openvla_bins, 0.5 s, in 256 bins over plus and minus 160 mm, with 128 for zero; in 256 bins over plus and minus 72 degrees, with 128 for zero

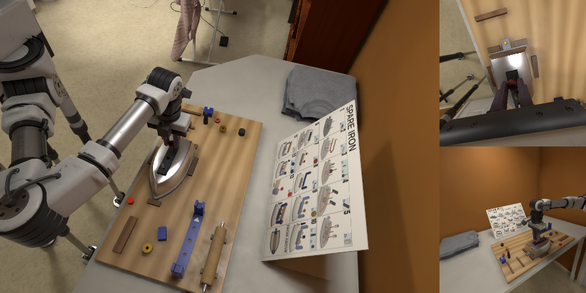R -144 -12 789, -7 59 80, 96 26 -10, 21. Base. Camera 752, 7 -59 -80

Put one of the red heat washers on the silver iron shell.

128 132 133 128 128 128 25 128 128 128
